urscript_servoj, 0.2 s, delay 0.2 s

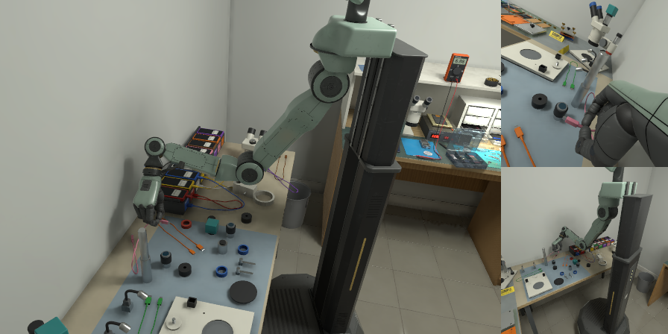R joints 7 28 78 41 -101 -62, 629 76 877, -16 9 -98, 36 93 3, 0, tips 22 47 128, 25 65 130, 8 52 81, -13 50 71. Torso joints 665. Base. Camera 456 1127 1745, -11 -85 -52, -99 9 6
servoj([0.1187, 0.4896, 1.3570, 0.7139, -1.7667, -1.0841])
rq_move(255)
set_thumb([0.022, 0.047, 0.128])
set_index([0.025, 0.065, 0.130])
set_middle([0.008, 0.052, 0.081])
set_ring([-0.013, 0.050, 0.071])
set_torso([0.665])
set_base([0.000, 0.000, 0.0000])

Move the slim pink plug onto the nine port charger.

servoj([0.1631, 0.3768, 1.6268, 0.7195, -1.6465, -0.4898])
rq_move(254)
set_thumb([0.022, 0.050, 0.127])
set_index([0.026, 0.062, 0.128])
set_middle([0.008, 0.053, 0.081])
set_ring([-0.013, 0.050, 0.072])
